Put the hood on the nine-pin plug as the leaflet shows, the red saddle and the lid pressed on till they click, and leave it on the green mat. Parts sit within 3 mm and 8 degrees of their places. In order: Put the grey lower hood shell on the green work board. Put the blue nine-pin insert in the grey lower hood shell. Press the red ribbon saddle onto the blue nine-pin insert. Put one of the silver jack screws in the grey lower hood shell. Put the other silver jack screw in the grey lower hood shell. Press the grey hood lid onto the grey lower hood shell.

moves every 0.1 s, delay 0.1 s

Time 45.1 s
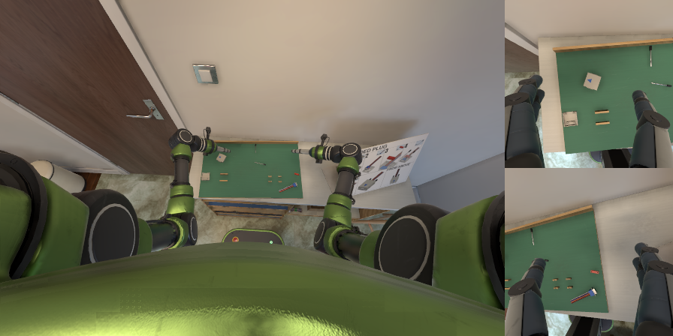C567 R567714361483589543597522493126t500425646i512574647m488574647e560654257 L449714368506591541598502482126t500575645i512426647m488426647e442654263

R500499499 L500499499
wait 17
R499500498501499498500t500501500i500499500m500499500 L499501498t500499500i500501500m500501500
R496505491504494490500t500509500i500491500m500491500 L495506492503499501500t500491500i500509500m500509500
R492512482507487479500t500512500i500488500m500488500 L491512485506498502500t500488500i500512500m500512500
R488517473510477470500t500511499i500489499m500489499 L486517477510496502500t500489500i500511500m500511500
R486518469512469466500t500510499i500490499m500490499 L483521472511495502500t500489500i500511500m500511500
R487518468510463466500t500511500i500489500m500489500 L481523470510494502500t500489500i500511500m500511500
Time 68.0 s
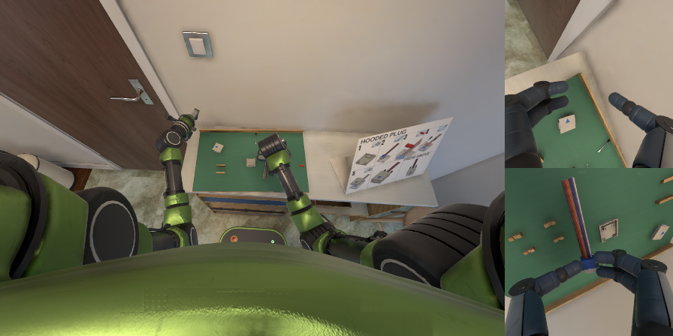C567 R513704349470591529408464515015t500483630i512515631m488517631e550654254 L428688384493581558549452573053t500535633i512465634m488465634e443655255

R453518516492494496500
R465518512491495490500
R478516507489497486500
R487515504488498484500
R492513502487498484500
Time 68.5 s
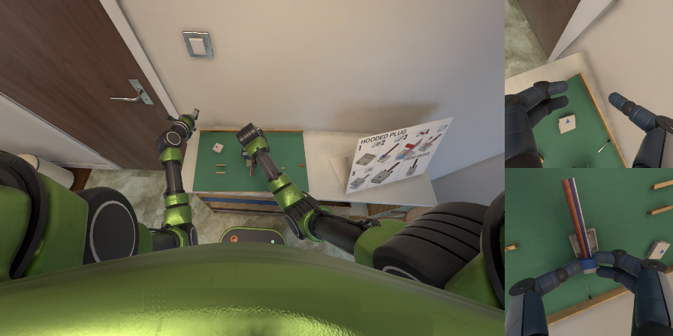C567 R498712354478597514404476512015t500483630i512515631m488517631e538649273 L428688384493581558549452573053t500535633i512465634m488465634e443655255

R496512502487498485500
R498509501489499488500
R499507500492500491500
R500503499495500494500
hold
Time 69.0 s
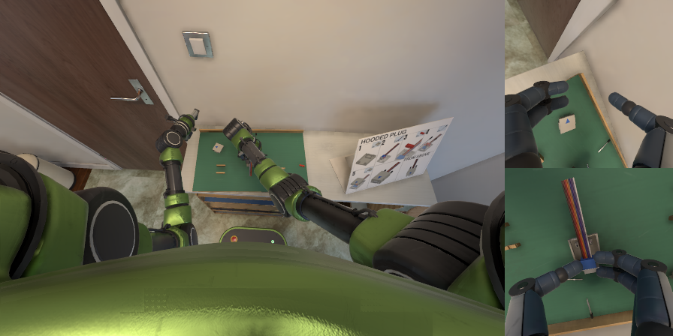C567 R496717355497600497401497513015t500483630i512515631m488517631e527640287 L428688384493581558549452573053t500535633i512465634m488465634e443655254

hold
hold
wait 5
R502500499
hold
hold
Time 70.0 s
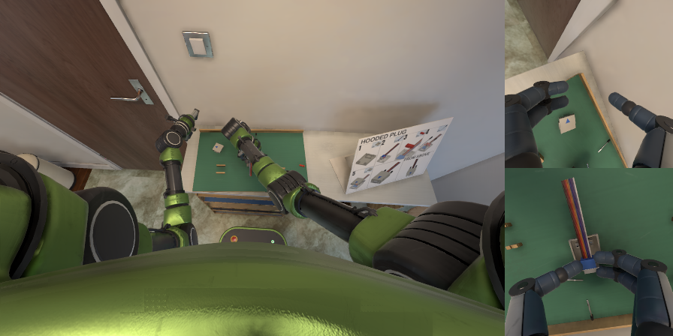C567 R496717355498600496401499513015t500483630i512515631m488517631e525638289 L428688384493581558549452573053t500535633i512465634m488465634e443655255

hold
R501503500501500500500
R501506500503500500500
R501507500
R501506499
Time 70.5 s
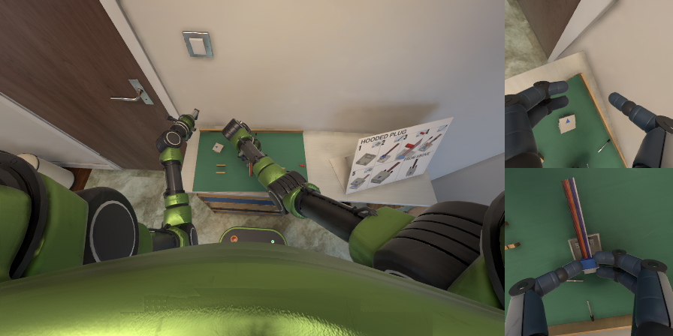C567 R496719355498600498401499513015t500483630i512515631m488517631e525638289 L428688384493581558549452573053t500535633i512465634m488465634e443655255

R501504499
R501502499501500501500
R500501499
hold
R501500499
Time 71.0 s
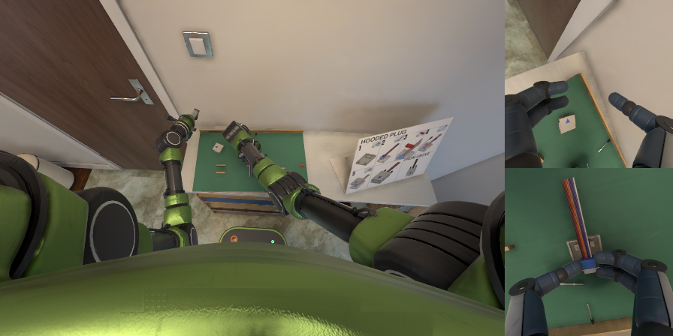C567 R496721355498600499401498513015t500483630i512515631m488517631e525639289 L428688384493581558549452573053t500535633i512465634m488465634e443655255

hold
hold
R501500500
hold
hold
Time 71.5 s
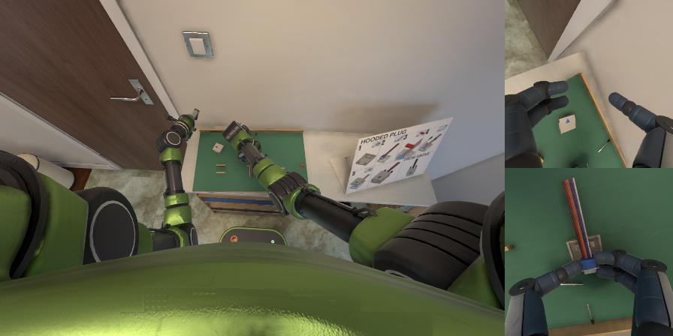C567 R496721355498600499401498513015t500483630i512515631m488517631e525639289 L428688384493581558549452573053t500535633i512465634m488465634e443655255

hold
hold
Rt500503498i500499500m500497498
hold
R501500498
hold
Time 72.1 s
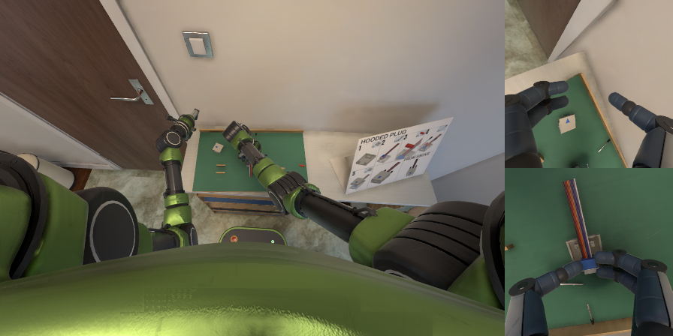C567 R496721355498600499401498513015t500484630i512515631m488517631e525639289 L428688384493581558549452573053t500535633i512465634m488465634e443655255

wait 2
Rt500502499m500498499
Rt500501500i500499500m500499500
Rt500499500i500501500m500501500
Rt500498500i500502500m500502500
Rt500497500i500503500m500503500
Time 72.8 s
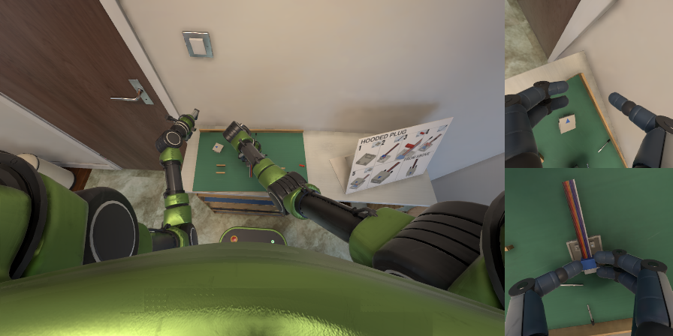C567 R496721355498600499401498513016t500483630i512515631m488517631e525639289 L428688384493581558549452573053t500535633i512465634m488465634e443655255

Ri500503500
Rm500501500
hold
Rm500499499
R500496499
R501492499
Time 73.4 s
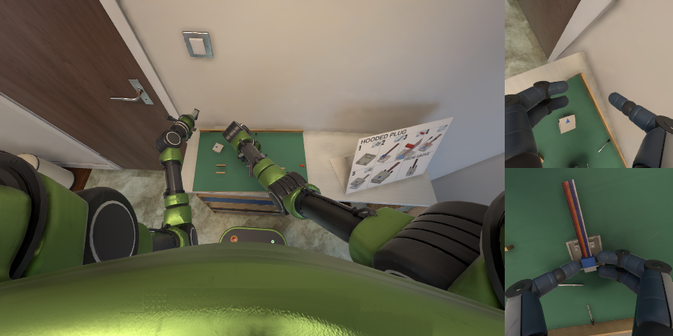C567 R496721355498600499401498513022t500480630i512519631m488519631e525639289 L428688384493581558549452573053t500535633i512465634m488465634e443655255

R501487499i500500499
R502484499501499500500t500504499i500496499m500496500
R505481498508497503500t500503499i500498499m500499500
R511479496517493506500t500503500i500497500m500497500
R524479493528487508500t500501500i500499500m500499500
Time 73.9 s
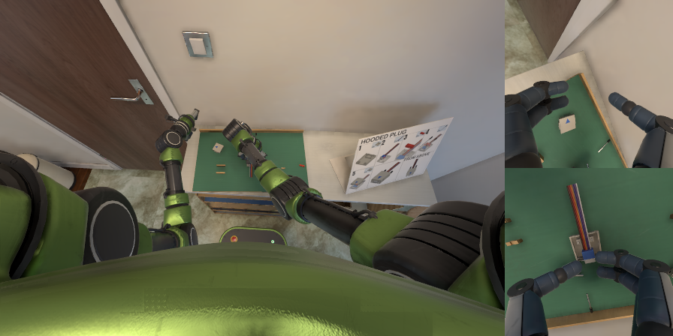C567 R497715355496600504401495511017t500483629i512517630m488517631e528641285 L428688384493581558549452573053t500535633i512465634m488465634e443655254

R536478491535482508500t500502499i500498499m500498499
R549480489538475502500t500501500i500499500m500499500
R562482489538468492500
R570487488532461480500
R575491488523457470500
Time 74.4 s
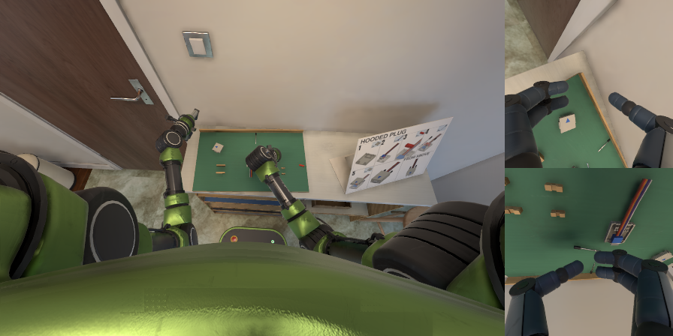C567 R515707354484587547404496473014t500484629i512515630m488516630e549655253 L428687384493581558549452573053t500535633i512465634m488465634e443655255

R573496489513457465500
R570501490503460464500
R561505491494466468500
R551506494487473475500
R542508496481479482500
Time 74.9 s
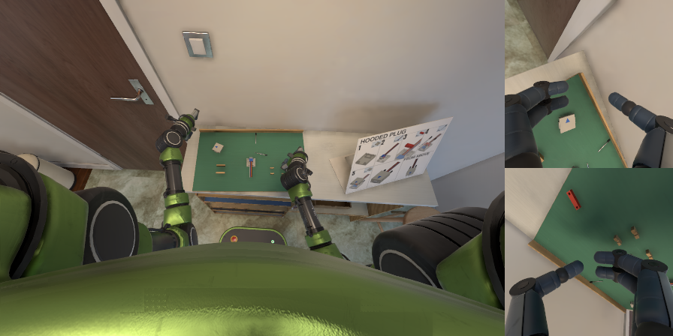C567 R545707350494588547444536426014t500484629i512515630m488515630e559653228 L428688385493581558549452573053t500535633i512465634m488465634e443655255

R537510499476481487500
R532514499474483491500
R525518500473485494500
R517516499478489497500
hold
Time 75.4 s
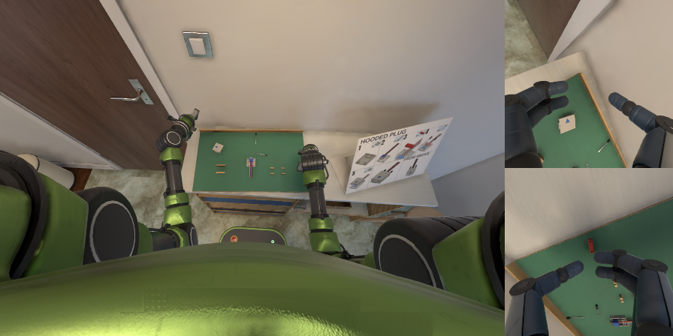C567 R559713349501599513470513405014t500484629i512515630m488515630e554655236 L428688385493581558549452573053t500535633i512465634m488465634e443655255

R503503499
hold
hold
hold
R500507499499500500500
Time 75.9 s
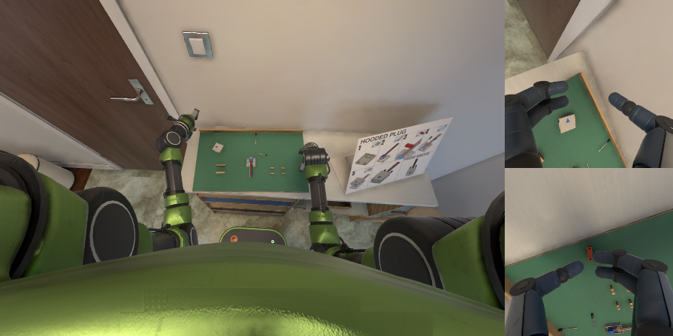C567 R560715348501600506474506404014t500484629i512515630m488515630e554655242 L428688384493581558549452573053t500535633i512465634m488465634e443655255

R499514499
R499518498
R499516498
R500512498
R500509499
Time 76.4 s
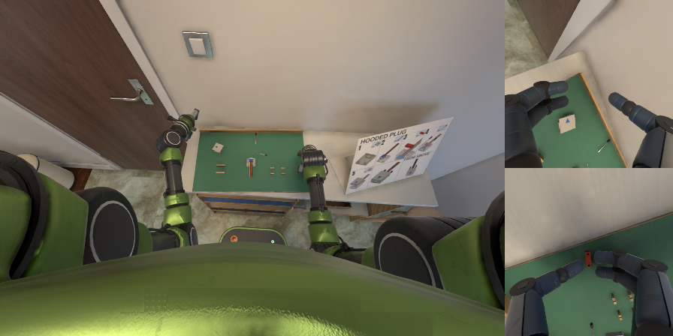C567 R560720348501600505474505404014t500484629i512515630m488515630e554655242 L428688384493581558549452573053t500535633i512465634m488465634e443655255

hold
R500503500
hold
hold
hold
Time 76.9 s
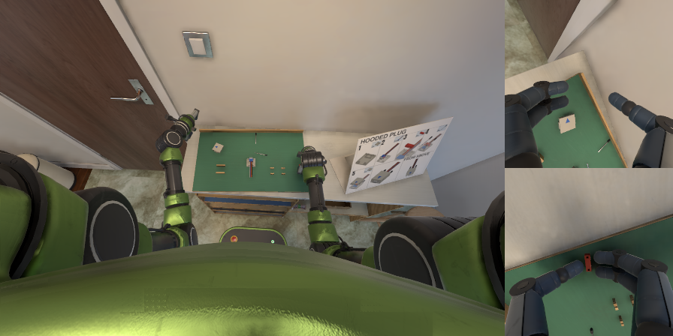C567 R560723348501600505474505404014t500484629i512515630m488515630e554655243 L428688384493581558549452573053t500535633i512465634m488465634e443655255

Rt500504500i500496500m500496500
Rt500505500i500495500m500495500
Rt500505500i500495500m500495500
Rt500505500i500495500m500495500
Rt500505500i500495500m500495500
R500500499t500505500i500495500m500495500
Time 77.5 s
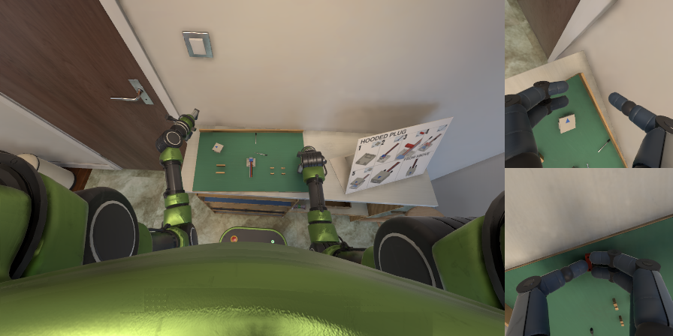C567 R560723348501600505474505404001t500491629i512509631m488509631e554655243 L428688384493581558549452573053t500535633i512465634m488465634e443655255

Rt500501499i500499499m500499499
Rt500502498i500498498m500499498
Rm500498498
Rt500504498i500497498m500497498
Rm500497499
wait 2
R500496499
